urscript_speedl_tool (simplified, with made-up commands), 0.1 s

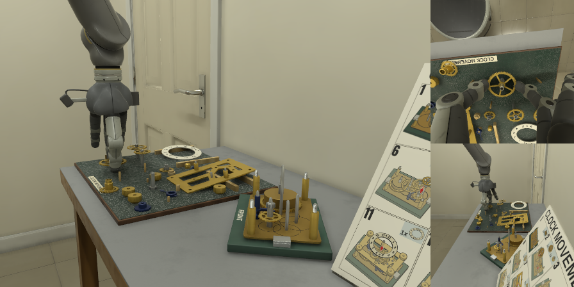R -236 221 812, 0 100 0, -37 0 93, 52, tips 0 -40 176, 30 123 158, 0 36 178, -30 120 162. Base. Camera 267, 0 22 97, 100 -1 0

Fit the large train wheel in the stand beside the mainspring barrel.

speedl(in_tool([0.000, 0.001, -0.038, 0.00, 0.00, 0.00]), a=5)
rq_move(194)
set_thumb([0.000, 0.000, 0.000])
set_index([0.000, -0.020, 0.013])
set_middle([0.000, 0.000, 0.000])
set_ring([0.000, -0.028, 0.021])
set_base([0.000, 0.000, 0.00])
